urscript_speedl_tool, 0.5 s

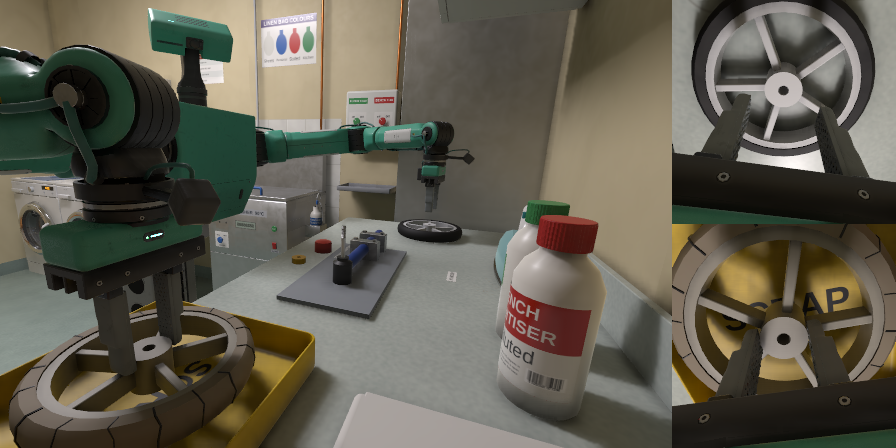R -170 179 266, 1 100 1, -38 1 -92, 37. L 289 158 949, 1 100 -1, -47 0 -88, 54. Base. Camera 248, 1 22 97, 100 -2 0

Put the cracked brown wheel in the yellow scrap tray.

speedl(in_tool([-0.001, 0.001, 0.053, 0.00, 0.00, 0.00]), a=5) # right
rq_move(255) # right
speedl(in_tool([0.000, -0.001, 0.000, 0.00, 0.00, 0.00]), a=5) # left
rq_move(129) # left
set_base([0.000, 0.000, 0.000])
